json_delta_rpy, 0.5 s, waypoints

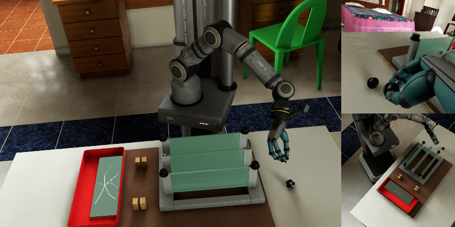R 414 453 70, 38 44 -81, 83 -56 9, 13, tips 12 26 104, 20 50 105, 5 53 105. Base. Camera 1309 467 937, -72 -32 -61, -34 94 -9

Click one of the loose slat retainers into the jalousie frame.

{"arm": {"position": {"x": 13.5, "y": -34.5, "z": 106.6}, "rotation": {"roll": -18.6, "pitch": 9.1, "yaw": 12.9}, "grip": 0.00, "thumb": {"thumb_x": 1.9, "thumb_y": 14.8, "thumb_z": -4.8}, "index": {"index_x": -1.6, "index_y": -7.9, "index_z": -2.8}, "middle": {"middle_x": -0.2, "middle_y": -7.8, "middle_z": -3.0}}, "base": {"forward": 0.1, "left": 0.0, "turn_left": 0.0}}
